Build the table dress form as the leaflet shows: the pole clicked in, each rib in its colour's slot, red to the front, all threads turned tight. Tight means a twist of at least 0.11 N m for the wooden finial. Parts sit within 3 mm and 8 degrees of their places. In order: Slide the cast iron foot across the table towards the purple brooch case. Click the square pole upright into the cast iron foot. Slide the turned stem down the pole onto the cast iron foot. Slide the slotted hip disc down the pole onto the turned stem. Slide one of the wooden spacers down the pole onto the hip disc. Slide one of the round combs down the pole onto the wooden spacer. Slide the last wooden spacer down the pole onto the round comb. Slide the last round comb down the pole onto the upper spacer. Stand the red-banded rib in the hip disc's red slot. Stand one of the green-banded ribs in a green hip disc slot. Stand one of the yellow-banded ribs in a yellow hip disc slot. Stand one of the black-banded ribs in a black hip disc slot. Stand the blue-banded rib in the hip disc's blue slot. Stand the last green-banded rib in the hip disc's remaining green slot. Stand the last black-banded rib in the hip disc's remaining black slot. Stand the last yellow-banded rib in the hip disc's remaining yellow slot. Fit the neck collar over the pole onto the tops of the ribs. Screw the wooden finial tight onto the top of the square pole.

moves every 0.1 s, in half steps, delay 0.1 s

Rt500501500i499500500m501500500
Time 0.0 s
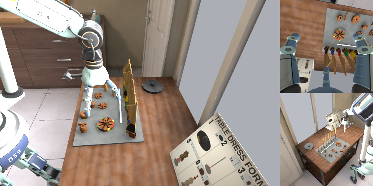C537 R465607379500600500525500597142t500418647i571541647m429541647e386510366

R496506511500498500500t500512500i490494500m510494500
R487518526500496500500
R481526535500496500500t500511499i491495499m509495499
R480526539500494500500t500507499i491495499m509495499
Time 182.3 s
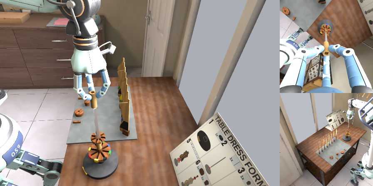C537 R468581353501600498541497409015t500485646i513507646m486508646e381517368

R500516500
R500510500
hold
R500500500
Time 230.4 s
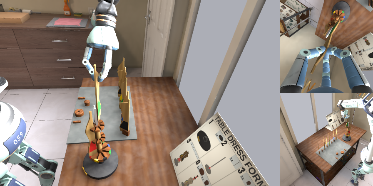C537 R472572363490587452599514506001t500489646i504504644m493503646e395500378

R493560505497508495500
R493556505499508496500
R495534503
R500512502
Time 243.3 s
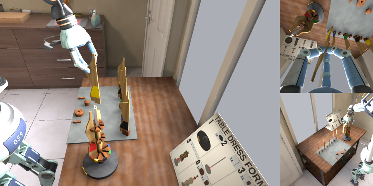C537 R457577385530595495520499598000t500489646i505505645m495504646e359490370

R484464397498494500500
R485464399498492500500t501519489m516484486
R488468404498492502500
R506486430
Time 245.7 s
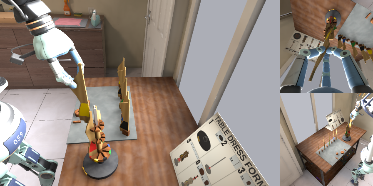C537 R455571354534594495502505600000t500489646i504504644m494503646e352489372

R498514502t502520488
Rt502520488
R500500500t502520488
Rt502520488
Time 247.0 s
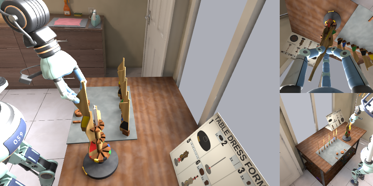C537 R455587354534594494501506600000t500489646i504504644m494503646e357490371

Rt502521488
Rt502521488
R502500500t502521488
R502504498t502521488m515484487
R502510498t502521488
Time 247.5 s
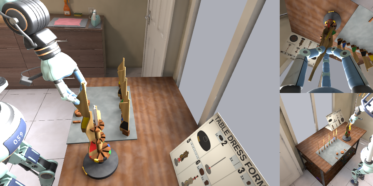C537 R455587355534594494501506600000t500489646i504504644m494503646e357490371

R502516500t502521488
R500514500t502521488
R500508500t502521488
Rt502521488
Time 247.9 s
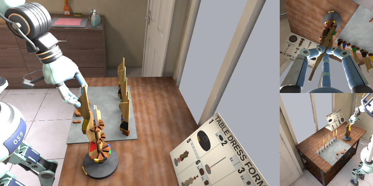C537 R455590354534594494501506600000t500489646i504504644m493503646e359490371

Rt502521487
Rt502521487m514484487
R500516500t502521487
R500542500500498500500t502521487
R500562502498496500500t502521487
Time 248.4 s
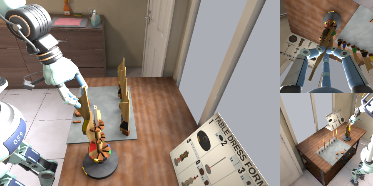C537 R455593355534594494500506600000t500489646i504505644m493503646e361490371

R500566502498496500500t502521487
R500560502t502521487
R502546500500498500500t502521487
R502526498t502521487
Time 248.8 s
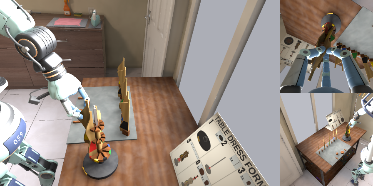C537 R456606355534594494498507600000t500489646i504505644m493503646e370491369

R500510500t502521487
Rt502521487
Rt502521487
Rt502521487
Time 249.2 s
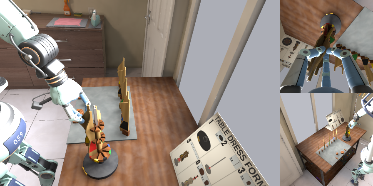C537 R456609355534594494498507600000t500489646i504505644m493503646e371491369

R500500498498500500500t502521487
R502502500t502521487
R504504501498500500500t502521487
Rt502521487
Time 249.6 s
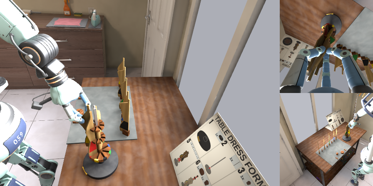C537 R456609355534594493497508600000t500489646i504505644m493503646e371492369

Rt502521487
Rt502521487
Rt502521487
Rt502521487
Rt502521487
R498500502t502521487
R498500502498500502500t502521487
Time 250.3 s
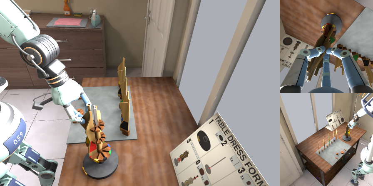C537 R456609355534594493498509600000t500489646i504505644m493503646e371492369

R498504500t502521487
R498512500t502521487
R498516500t502521487m514485488
R500516500t502521487
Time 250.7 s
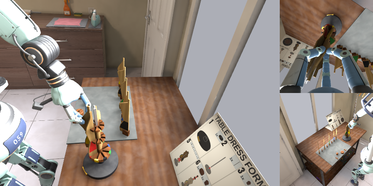C537 R456610355534594492498510599000t500489646i504505644m493503646e372492369

R500516500t502521487
Rt502521488
R500512500t502521488
Rt502520487m516485487
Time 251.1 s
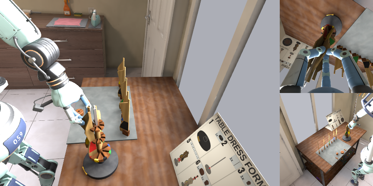C537 R456612355534594492498510599000t500489646i502505643m492503646e373492369

Rt502520487
Rt502521487
R500502500t502520488
R500490500t502520488m517486487
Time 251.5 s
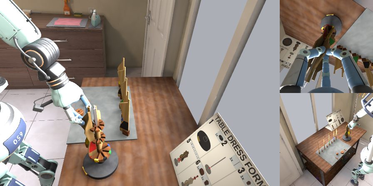C537 R456612355534594492498510599000t500489645i501505643m491503646e373492369

R502486500t502520488
Rt502521488
Rt502520488
R500500498t502521488
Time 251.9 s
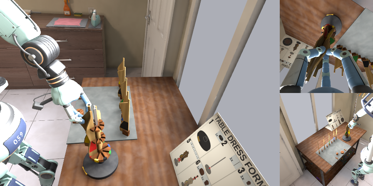C537 R456610355534594492497510599001t500489646i501505643m492503646e372492369

Rt502521488m518486487
Rt502521487
Rt502520487i485487487
R504500501t502520487m518486486
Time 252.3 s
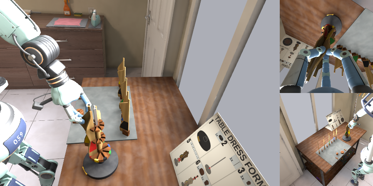C537 R456610355534594492497510599001t500489646i501505643m491503647e372492369

R510498500498500500500t502520487
R511500498496500499500t502520488
R504502499t502520488
R502506500t502520488
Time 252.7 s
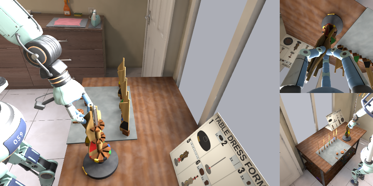C537 R457610355534594490497511599001t500489646i501505643m492503647e373492369

R500512500t502520488m519486486
R500516498t502520488
R502516498t502520488
R502514498t501519489m524488482
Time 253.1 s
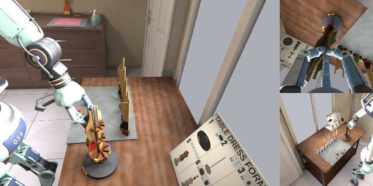C537 R457611355534593490498511599001t500490646i501505643m492503646e374492369

R502514498t502519488m522488484
Rt501519489m524488482
Rt501519488
Rt501519489
R502504498t501519489
R502492498t501519489
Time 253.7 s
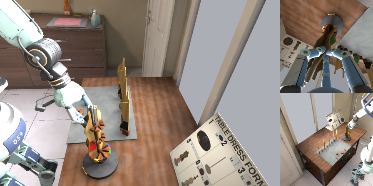C537 R457612355534593490498512599000t500490645i501505643m492504646e374492369

R502488498t501519489
Rt501519489
Rt501519489
Rt501519489
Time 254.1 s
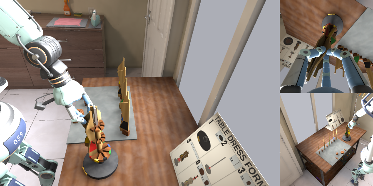C537 R457610355534594490497511599001t500490645i501506643m492504646e373492369

Rt501519489
Rt501519489
R500500500t501519489
R498498500499500496500t501519489
R492496500498498489500t501519489
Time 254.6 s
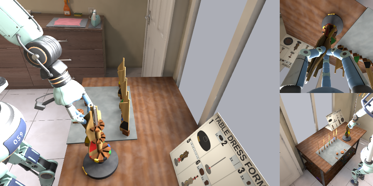C537 R457610355534594490497511599000t500490646i501506643m492504646e373492369

R490494500498496489500t501519488
Rt501519488
Rt501519488
Rt501519489
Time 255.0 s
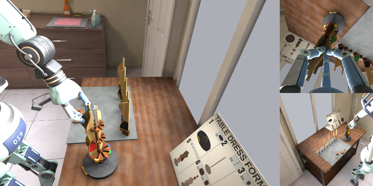C537 R456609355539591490496513599000t500490646i501506643m492504646e370491370

Rt501519489
R498502502t501519489
R496506501498500500500t501519489
R496508501t501519488
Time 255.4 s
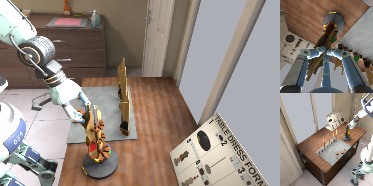C537 R456610355539591489496513599001t500490646i501506643m492504646e370491370

R498506500t501519488
R500508500t501519488
R500512500t501519489
R500514500t501519489
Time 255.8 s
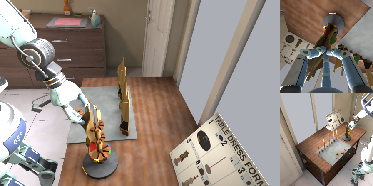C537 R455612355539591489496514599000t500490646i501506643m492504646e371492370

R500514500t501519489
R500510500t501519489
Rt501519488
Rt501519488
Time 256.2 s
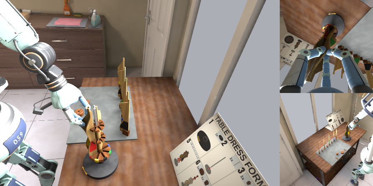C537 R455614355539591489496514599000t500490646i501506643m492504646e373492369

Rt501519488
Rt501519489
R500502500t501519489
Rt501519489
R500502500t501519489
Rt501519488
Rt501519488
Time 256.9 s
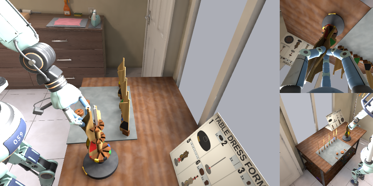C537 R455614355539591489496514599000t500490646i501506643m492504646e373492369

Rt501519488
Rt501519489
Rt501519489
Rt501518489i485488487m523488483
Rt501509495i493494495m511494493
R500502500t500499500i500500501m500500501
Rt500498500i502501500m498501500
Rt500496500i504502500m497502500
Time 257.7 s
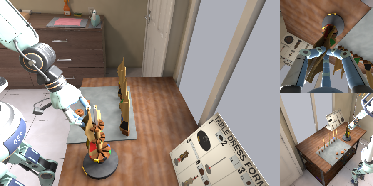C537 R455614355540591489496514599002t500489646i502506643m491504647e373492369

Rt500494500i508502501m495504499
Rt500493500i509502502
Rt500497501i509501503m496503500
Ri506501502
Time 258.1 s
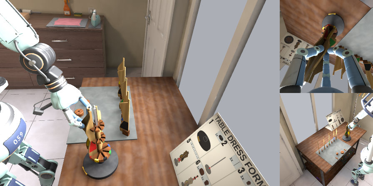C537 R455614355539591489496514599014t500482646i508508645m487507647e373492369

Ri504500501
hold
R500500502
Ri501500500
